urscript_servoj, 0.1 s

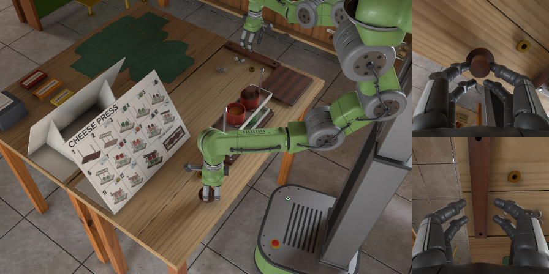R joints 34 13 38 33 31 -100 -78, 486 -474 71, 0 0 -100, 26 97 0, 49, tips 19 -33 147, 18 32 146, -18 32 146, -18 -33 146. L joints 21 -31 61 55 148 103 -128, 390 314 52, 0 0 -100, 25 -97 0, 29, tips 18 21 147, 18 -24 147, -18 -14 144, -18 14 144. Torso joints 830. Base. Camera 155 1017 1203, 22 -61 -76, -94 -35 0
servoj([0.5975, 0.2230, 0.6600, 0.5751, 0.5384, -1.7513, -1.3640]) # right
rq_move(156) # right
set_thumb([0.019, -0.033, 0.147]) # right
set_index([0.018, 0.032, 0.146]) # right
set_middle([-0.018, 0.032, 0.146]) # right
set_ring([-0.018, -0.033, 0.146]) # right
servoj([0.3653, -0.5440, 1.0651, 0.9685, 2.5880, 1.7939, -2.2410]) # left
rq_move(196) # left
set_thumb([0.018, 0.021, 0.147]) # left
set_index([0.018, -0.024, 0.147]) # left
set_middle([-0.018, -0.014, 0.144]) # left
set_ring([-0.018, 0.014, 0.144]) # left
set_torso([0.830])
set_base([0.000, 0.000, 0.0000])

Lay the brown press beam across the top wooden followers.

servoj([0.5975, 0.2242, 0.6588, 0.5742, 0.5381, -1.7505, -1.3644]) # right
rq_move(157) # right
set_thumb([0.019, -0.033, 0.146]) # right
set_ring([-0.018, -0.032, 0.146]) # right
servoj([0.3033, -0.5875, 1.1822, 1.0082, 2.5103, 1.9512, -2.2678]) # left
rq_move(226) # left
set_thumb([0.018, 0.014, 0.145]) # left
set_index([0.018, -0.012, 0.144]) # left
set_middle([-0.018, -0.013, 0.144]) # left
set_ring([-0.018, 0.013, 0.144]) # left
set_base([0.000, 0.000, -0.0002])
